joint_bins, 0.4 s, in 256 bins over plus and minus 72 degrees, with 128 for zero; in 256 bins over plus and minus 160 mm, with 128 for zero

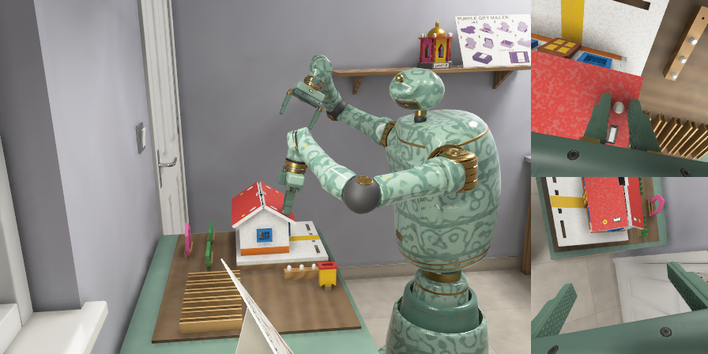R joints 121 59 -59 113 -118 122 99, 467 -242 1201, 47 29 -83, 86 8 51, 110. L joints 97 26 -71 99 122 -129 -65, 548 99 983, 22 -1 -98, 0 100 -1, 22. Torso joints 240. Base. Camera 701 1462 1479, -6 -96 -28, -100 8 -3

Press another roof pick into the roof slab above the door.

128 128 128 128 128 128 128 255 135 130 126 127 139 127 132 52 128 128 128 128
